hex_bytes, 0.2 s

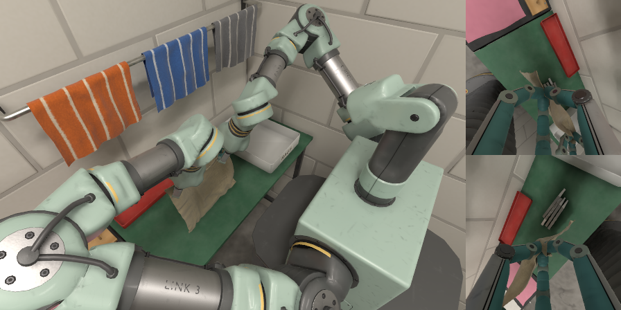R -49 538 531, -35 89 29, 70 45 -56, 1, tips 0 -8 143, 8 4 143, -8 4 143. L -154 514 400, -35 89 28, -70 -45 56, 0, tips 0 9 143, 5 -3 142, -5 -3 141. Base. Camera 1625, -2 72 70, 100 3 0

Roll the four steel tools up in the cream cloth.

7527C08238197FC802CF28008008008008008008008008008AA83B81F7D47FC802D03800800800800800800800800800800800800
